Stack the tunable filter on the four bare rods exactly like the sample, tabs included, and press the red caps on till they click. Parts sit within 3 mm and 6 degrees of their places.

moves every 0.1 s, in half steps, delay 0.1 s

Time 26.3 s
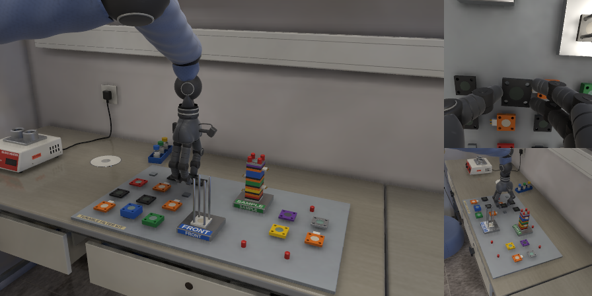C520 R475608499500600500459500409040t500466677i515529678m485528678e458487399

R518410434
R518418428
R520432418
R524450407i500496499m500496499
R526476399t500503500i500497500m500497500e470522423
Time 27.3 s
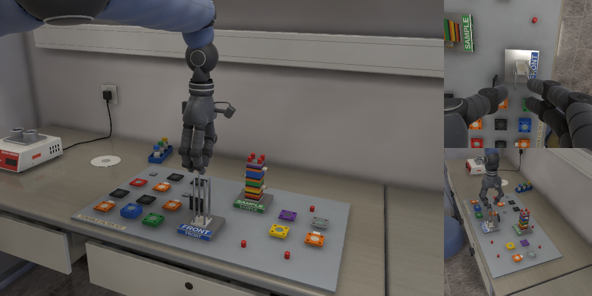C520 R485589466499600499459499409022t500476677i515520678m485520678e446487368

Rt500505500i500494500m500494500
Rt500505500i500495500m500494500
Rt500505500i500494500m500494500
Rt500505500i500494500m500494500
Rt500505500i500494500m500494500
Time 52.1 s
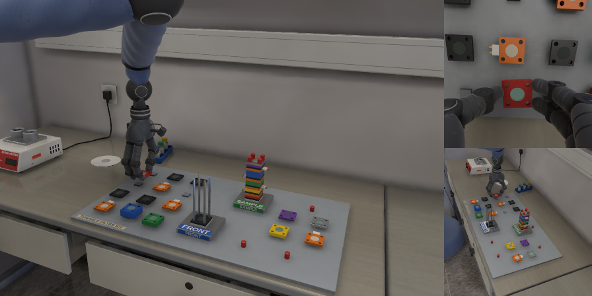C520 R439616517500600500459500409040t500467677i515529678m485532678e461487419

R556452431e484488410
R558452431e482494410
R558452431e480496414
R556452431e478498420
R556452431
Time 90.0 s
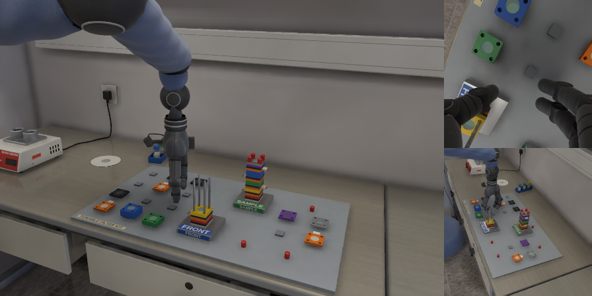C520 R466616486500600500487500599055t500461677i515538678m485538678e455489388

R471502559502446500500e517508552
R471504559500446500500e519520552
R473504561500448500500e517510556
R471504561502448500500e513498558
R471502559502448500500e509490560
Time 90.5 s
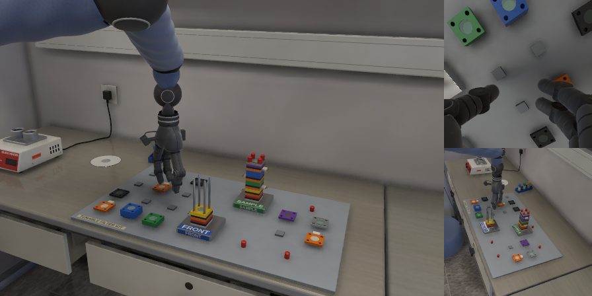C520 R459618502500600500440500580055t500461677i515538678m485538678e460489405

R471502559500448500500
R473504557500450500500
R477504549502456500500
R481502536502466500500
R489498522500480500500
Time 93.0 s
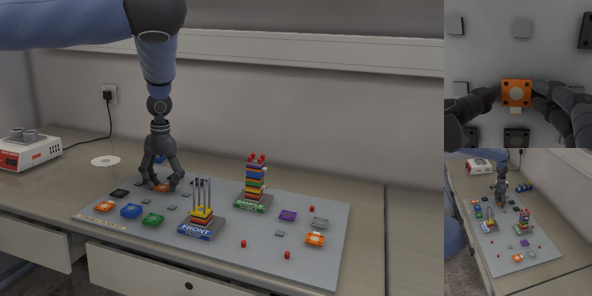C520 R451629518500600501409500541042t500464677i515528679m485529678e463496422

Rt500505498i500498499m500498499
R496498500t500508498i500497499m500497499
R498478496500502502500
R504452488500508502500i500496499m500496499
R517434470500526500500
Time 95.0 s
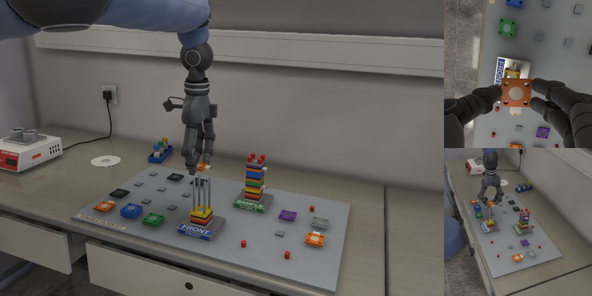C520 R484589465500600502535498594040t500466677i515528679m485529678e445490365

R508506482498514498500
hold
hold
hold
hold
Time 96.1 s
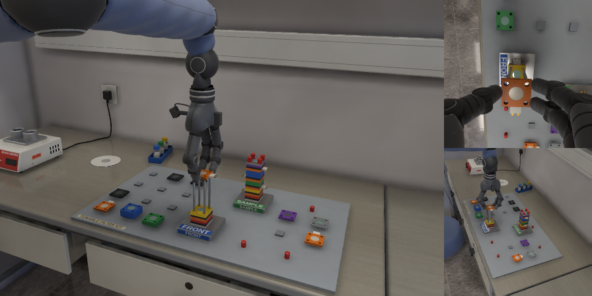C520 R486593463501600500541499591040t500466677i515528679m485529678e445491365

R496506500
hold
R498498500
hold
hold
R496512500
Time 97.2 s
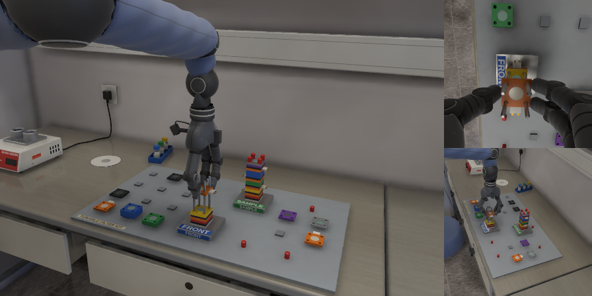C520 R486607463501600500541500591040t500466677i515528679m485529678e447495367

R496544500e504516502
R498528500
R496512500
R496500500t500505499i500495498m500495498
hold
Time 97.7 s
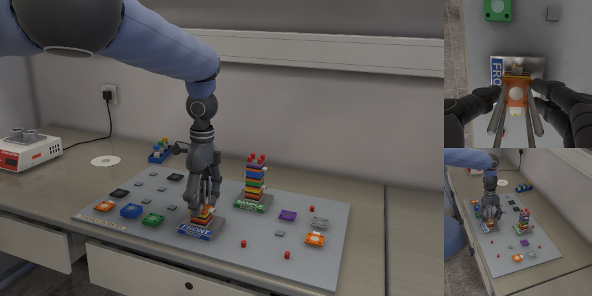C520 R486617463501600500541499591040t500466677i515528679m485529678e448497368

R498496500502500500500
hold
Rt500504499i500497499m500497499
Rt500502500i500499500m500499500
Rt500499500i500501500m500501500
Rt500498500i500502500m500502500
Rt500497500i500504500m500504500
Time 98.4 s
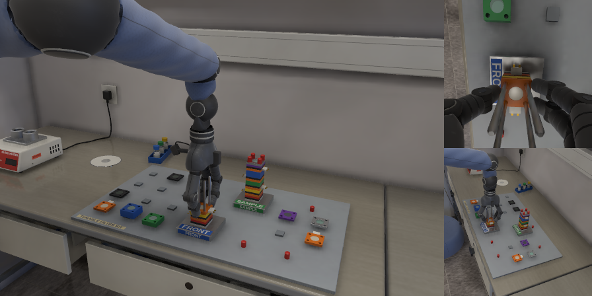C520 R486617463501600501541499591041t500464677i515528678m485529678e448497367

Rt500496500i500505500m500505500
Rt500495500i500508500m500508500
Rt500498499
Ri500505500
hold
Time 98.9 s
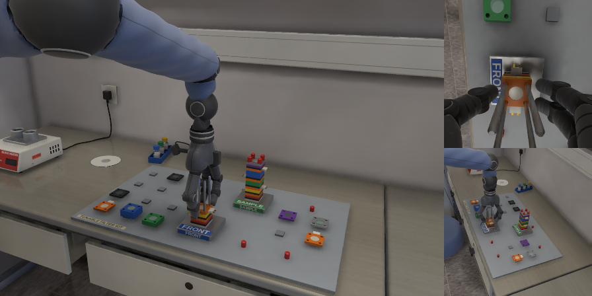C520 R486616463501600501541499591055t500459677i515536678m485537678e448497367

R494494502t500501500
R484480506
R470466513
R443470527
R423486544e511486526
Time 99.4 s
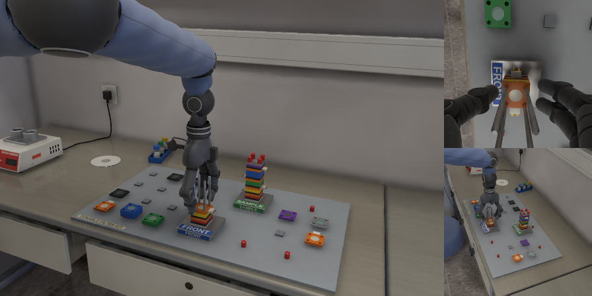C520 R483613465501600502541498591055t500461676i515538678m485538678e447496367

R436500569
R462506591
R492510600
R512510602e536482609
R522510602e530482607
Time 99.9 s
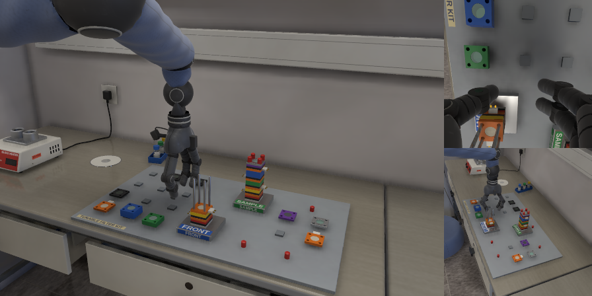C520 R472614487501600501541499591055t500461676i515538678m485538678e456490390

R522510602
R522510602
R522510600
R522510600e514502606
R520508596500498498500
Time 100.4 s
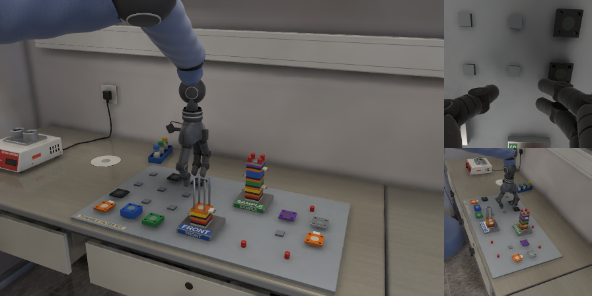C520 R478617515500600501541499591055t500461676i515538678m485538678e462488420

R514506576
R509504552
R505500524
hold
R498496500502500500500
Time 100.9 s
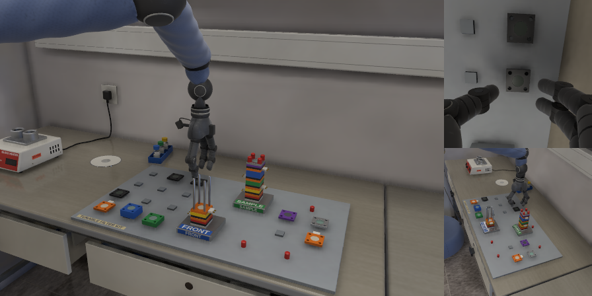C520 R482619530501600500541500591055t500461676i515538678m485538678e462489432

hold
R496500500
R492514500t500504500i500497500m500497500
R490528500t500501500i500499500m500500501
R490534502t500503500i500497500m500498500e502518514
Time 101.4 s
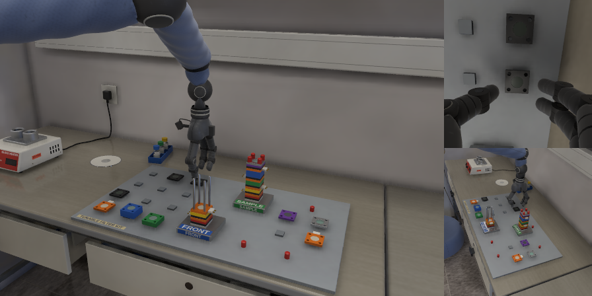C520 R481622530501600501540499591052t500462677i515537678m485537678e463491433

R492534502t500499500i500499500
R494526500i500501500m500499500
R496516498i500501500
R498506500
hold
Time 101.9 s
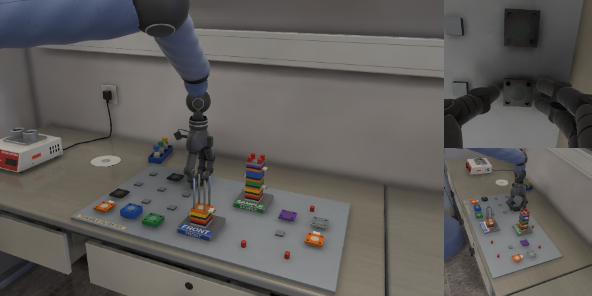C520 R480629530501600501541499591052t500462676i515537678m485536678e463494434

hold
Rt500504500i500496500m500496500
Rt500505500i500495500m500495500
hold
Rt500505500i500495500m500494500
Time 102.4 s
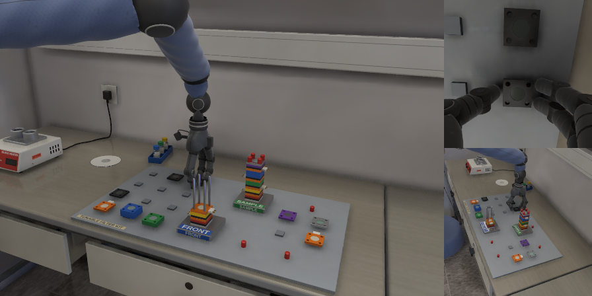C520 R480629530501600501541499591048t500463677i515533678m485533678e463494435

Rt500505500i500495500m500495500
Rt500505500i500495500m500495500
Rt500506500i500495500m500494500
Rt500502500i500499500m500499500
Rt500505498i500498499m500497499
Rt500507498i500497499
R498496500i500496499m500496499
R498478496
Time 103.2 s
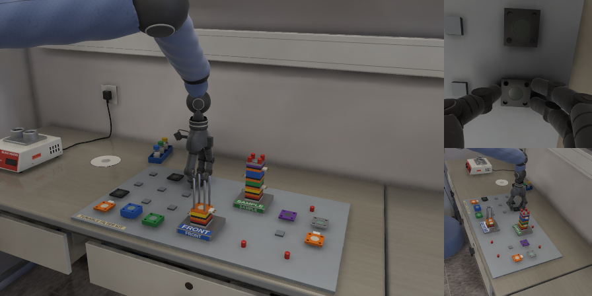C520 R480629530501600500541500591040t500465677i515528678m485528678e463494435

R498456490
R499436470
R501428448e493466440
R502428430
R504434424
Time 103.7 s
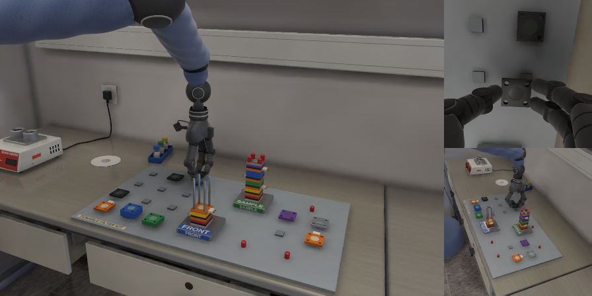C520 R481616522501600501541498591040t500466677i515528678m485528678e461486420

R506438422
R506436422
R504436422e480480422
R504436422
R504438422
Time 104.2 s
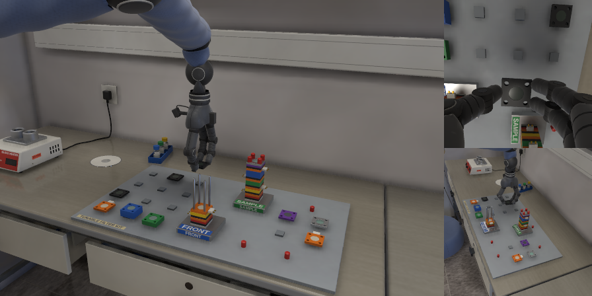C520 R483600501501600502540498591040t500466677i515528678m485528678e456482397

R506444416
R506456412
R506468408e472514421
R506482406e470520421
R504494412
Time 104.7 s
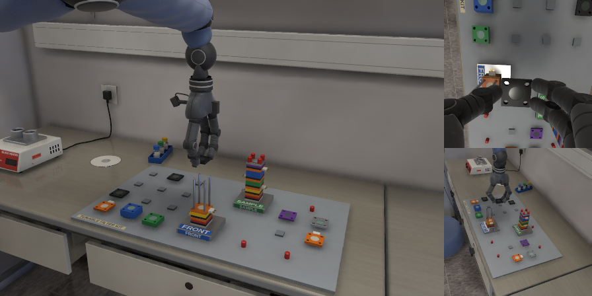C520 R485588477501600502540498591040t500466677i515528678m485528678e448485373

R503506434
R501510458
R500506480
hold
hold
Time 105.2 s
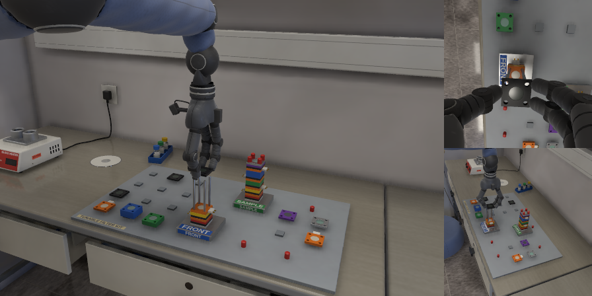C520 R486590464500600501540499591040t500466677i515528678m485528678e445490365

hold
R498504500
R496510500500498500500
R496512500
R498508500
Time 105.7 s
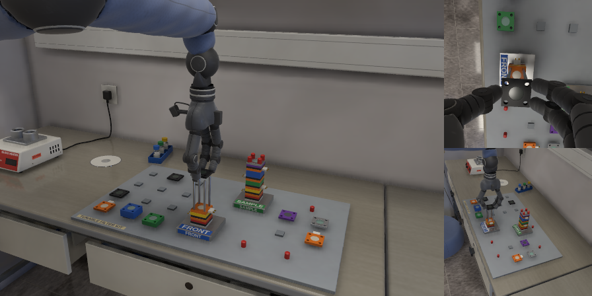C520 R486592463500600501540499592040t500466677i515528678m485528678e445490365

R498508500
R496506500
R496502500
hold
hold
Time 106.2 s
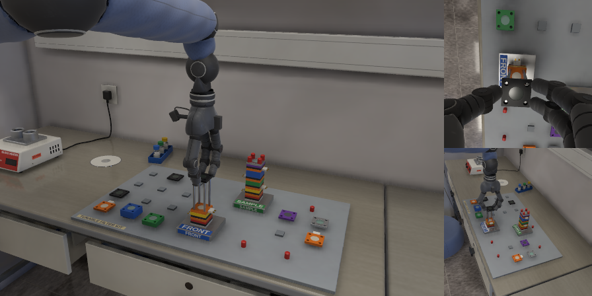C520 R486594463500600501540499592040t500466677i515528678m485528678e445491365

hold
R496512500
R496528500
R498546500e504510504
R498556500e506512508
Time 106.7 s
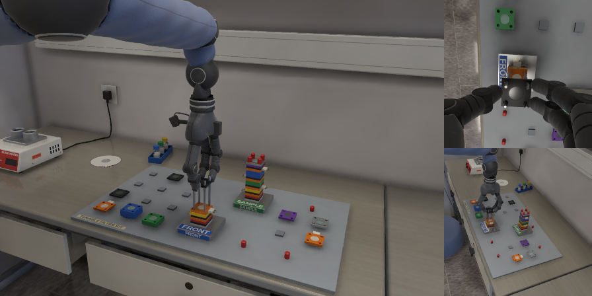C520 R486601464500600501540499592040t500466677i515528678m485528678e446492366

R496558500e506516506
R496554500e506514508
R496542500e504514504
R498524500
R496510500
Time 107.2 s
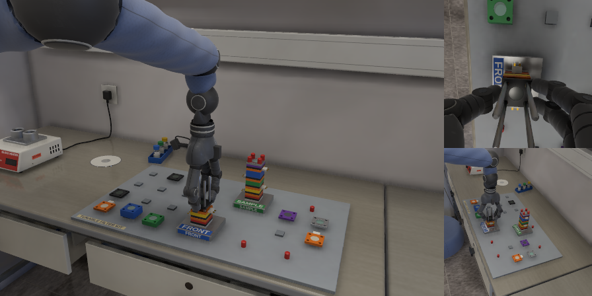C520 R486614463500600501540499592040t500466677i515528678m485528678e448495368

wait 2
R498496500
Rt500504499i500497499m500496499
Rt500501500i500499500m500499500
Rt500499500i500501500m500501500
Rt500498500i500502500m500502500
Rt500497500i500504500m500504500
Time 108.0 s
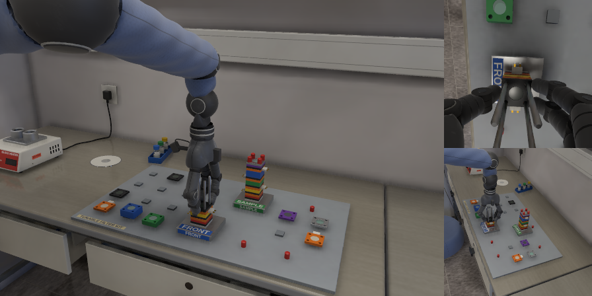C520 R486615463500600501540499592043t500464677i515529678m485529679e448495368

Rt500496500i500505500m500505500
Rt500496500i500508500m500508500
Rt500498500
hold
hold
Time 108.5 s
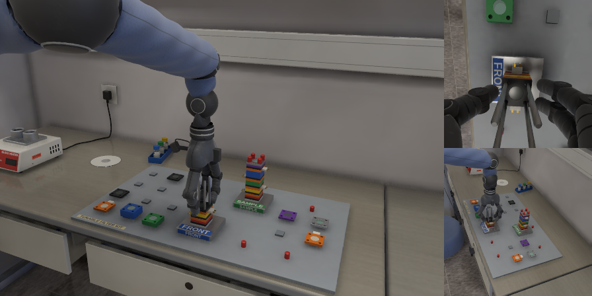C520 R486615463500600501540499592054t500460677i515537678m485537679e448495368

R496494500
R490480504
R478468508
R450474517
R426490522
R414510518e500500498
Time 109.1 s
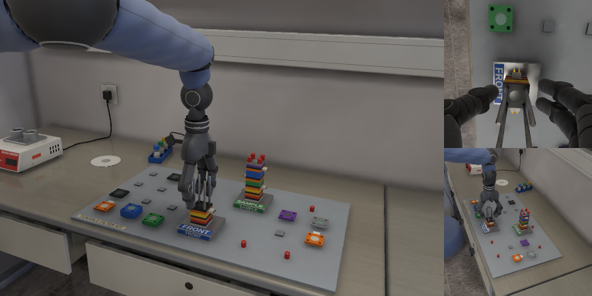C520 R479610466501600501540499592055t500460677i515538678m485538679e447495367

R410524510
R412532504500502500500
R422532498
R438524497
R456516499
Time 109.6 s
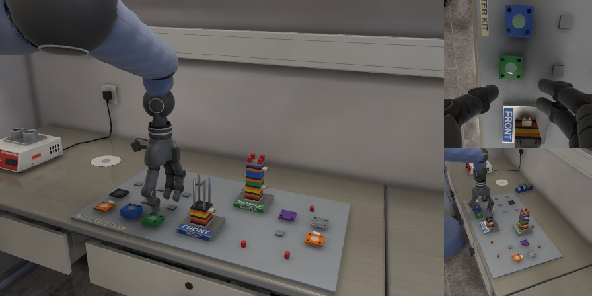C520 R457618468502600501541499591055t500460677i515538678m485538679e447497366

R476506501
R492500500500500502500
R498496500
hold
R498498500t500501500i500499500m500499500
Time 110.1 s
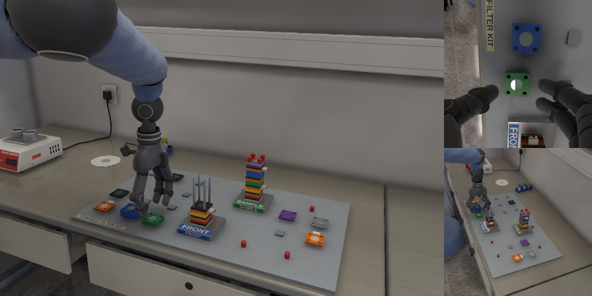C520 R453620468501600501541499591055t500460677i515538678m485538679e447498366

R496512498t500504499i500497499m500496499
R494528498t500501500i500499500m500499500e502526498
R494534498500502500500t500501500i500499500
R496532498
R496522500
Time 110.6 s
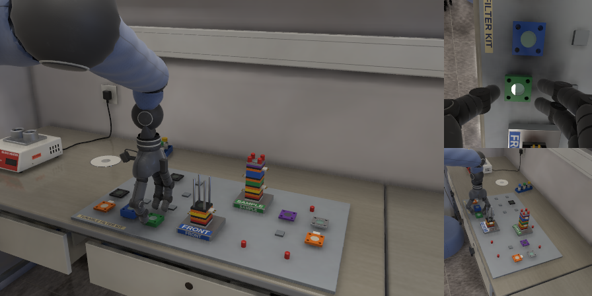C520 R452626467500600500541500591052t500462677i515537678m485537678e448502367

R496514500
R498506500
hold
hold
hold
Rt500505500i500495500m500494500
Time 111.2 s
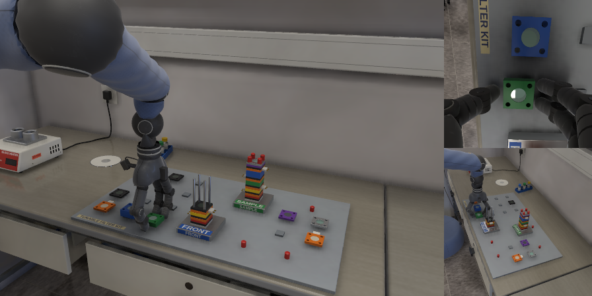C520 R452629467500600501541499591052t500462677i515537678m485537679e448503368

hold
Rt500505500i500495500
Rt500505500i500495500m500494500
Rt500501500i500495500m500494500
Ri500499500m500498499
Rt500504498i500498499m500497498
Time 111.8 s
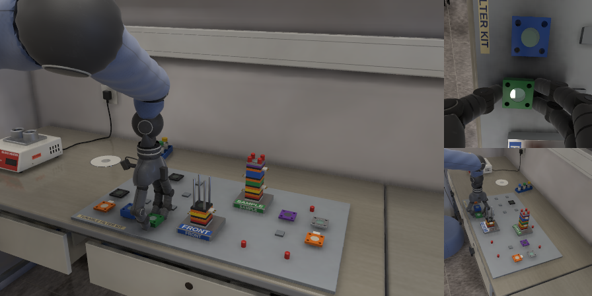C520 R452629467500600501541499591041t500467677i515530678m485530679e448503368

Rt500508498i500497499m500496498
Rt500510497i500495498m500494498
hold
R498486500t500508498
R498466500
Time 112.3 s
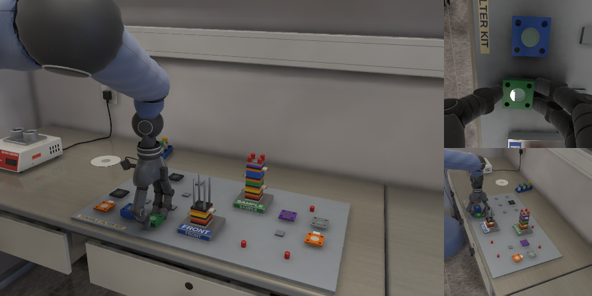C520 R452629467500600501541499591040t500468676i515531678m485530678e448503367

R504440500i500494499
R512418500
R520406498e486476478
R524402497
R528406497
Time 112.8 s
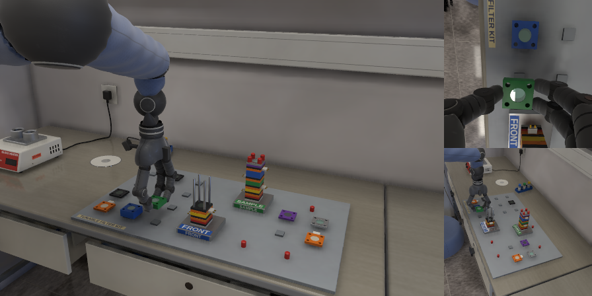C520 R456611467501600501541499591040t500468676i515531678m485530678e445498362

R528418497
R528428495e496480498
R542436495498498500500e496464502
R564444495e496456504
R580462490e500470512
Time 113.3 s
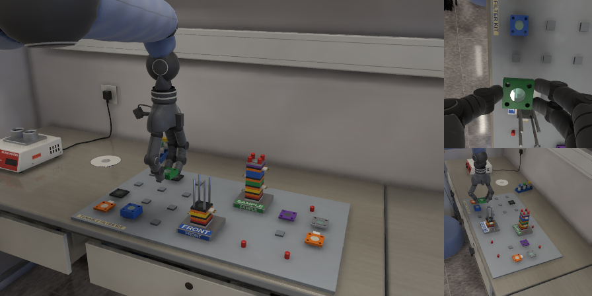C520 R466591466500600501541499591040t500468676i515531678m485530678e443490362

R586482490e504484512
R574500492e506494512
R550510493
R526508495
hold
